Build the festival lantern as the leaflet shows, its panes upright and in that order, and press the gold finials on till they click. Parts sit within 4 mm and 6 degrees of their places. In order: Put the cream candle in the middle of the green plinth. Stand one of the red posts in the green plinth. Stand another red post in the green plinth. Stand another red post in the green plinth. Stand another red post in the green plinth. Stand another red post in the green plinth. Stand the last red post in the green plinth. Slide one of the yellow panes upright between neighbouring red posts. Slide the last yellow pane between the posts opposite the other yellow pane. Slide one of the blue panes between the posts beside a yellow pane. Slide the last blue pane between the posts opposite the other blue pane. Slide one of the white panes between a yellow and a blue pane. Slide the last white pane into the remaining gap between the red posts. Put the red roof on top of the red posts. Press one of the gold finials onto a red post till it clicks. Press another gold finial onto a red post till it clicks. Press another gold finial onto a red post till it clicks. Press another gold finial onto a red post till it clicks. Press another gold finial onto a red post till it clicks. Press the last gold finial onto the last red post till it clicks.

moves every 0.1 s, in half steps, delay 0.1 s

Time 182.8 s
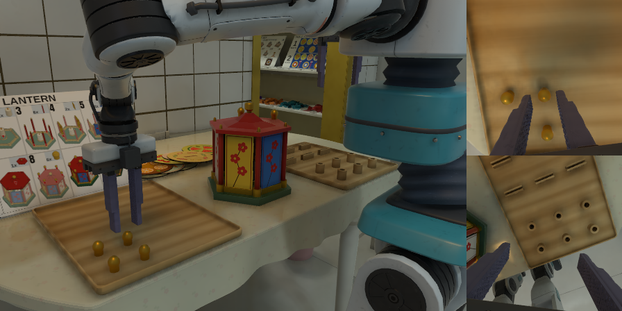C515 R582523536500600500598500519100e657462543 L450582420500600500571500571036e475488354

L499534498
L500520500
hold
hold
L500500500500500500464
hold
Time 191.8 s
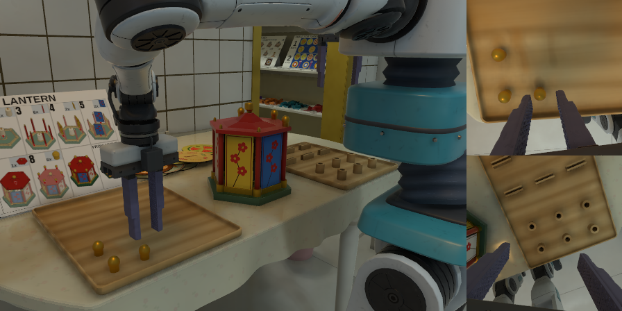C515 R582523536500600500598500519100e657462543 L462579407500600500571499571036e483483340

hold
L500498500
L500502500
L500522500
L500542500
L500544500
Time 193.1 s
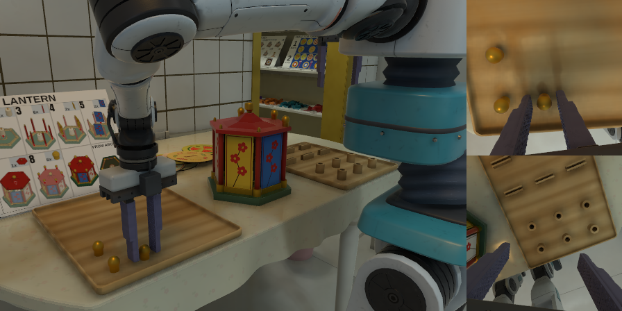C515 R582523536500600500598500519100e657462543 L461588407500600500571500571036e481486343

hold
hold
hold
L500496500
L500474500
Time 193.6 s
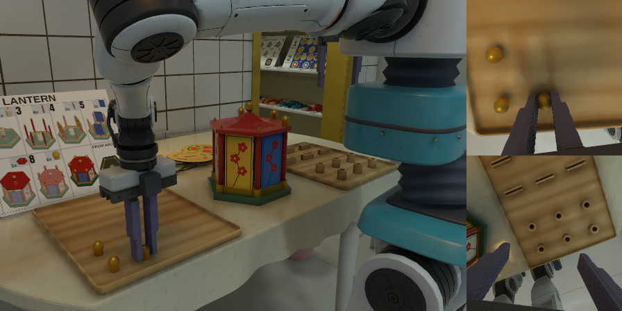C515 R582523536500600500598500519100e657462543 L461588407500600500571500571020e481486343

L501446502
L505420513
L507408527
L514410546e484488520
L519420565
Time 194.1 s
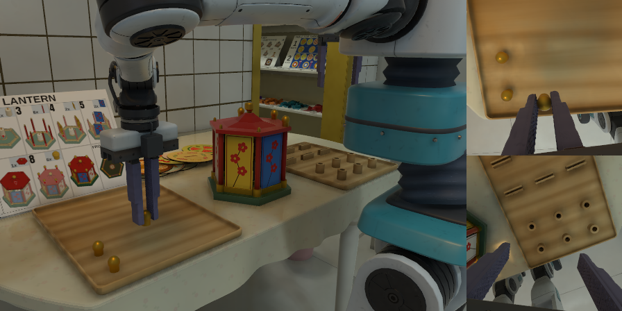C515 R582523536500600500598500519100e657462543 L462570411499600501570500571020e483482340

L522432579
L526442586
L527448590
L528454592
L529460596
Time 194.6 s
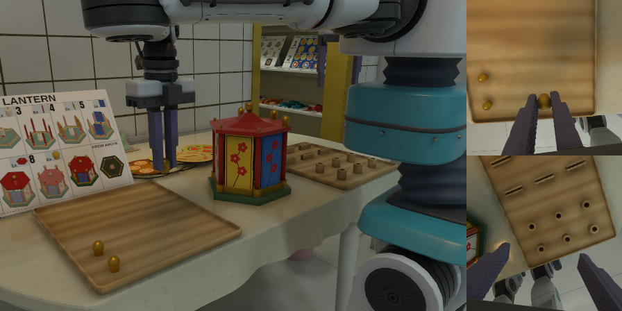C515 R582523536500600500598500519100e657462543 L469552434500600500570500571020e473482356

L528464598e476490600
L528466598
L528468598
L531472599
L531474599
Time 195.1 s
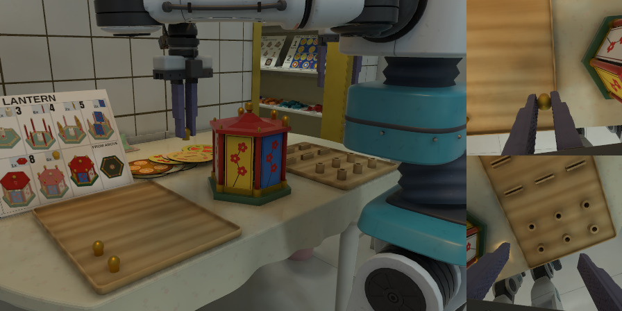C515 R582523536500600500598500519100e657462543 L477543461500600500570500571020e467480384

L529474602
L529474602e521484601
Re502498499 L529476600e528480598
L528476598e536484597
L527476596e543484593
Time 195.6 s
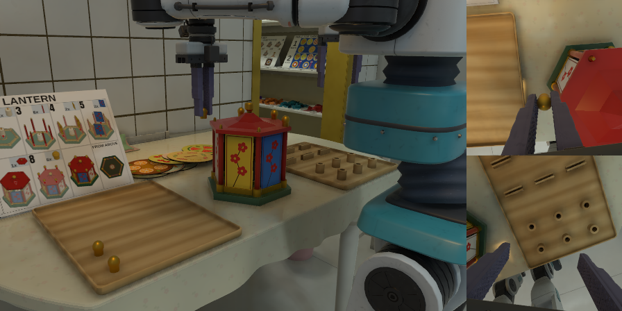C515 R582523536500600500598500519100e657462543 L485536489500600499570500571020e472476413

L526476593e548480583
L521482573
L513488550
L505492526
hold
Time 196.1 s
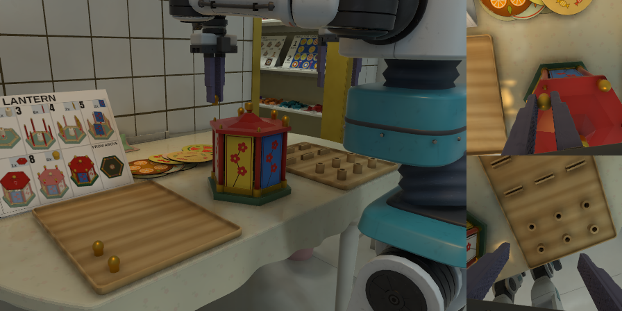C515 R582523536500600500598500519100e657463543 L491531508500600500571500571020e484473433

hold
hold
hold
hold
L498520501
L498538501
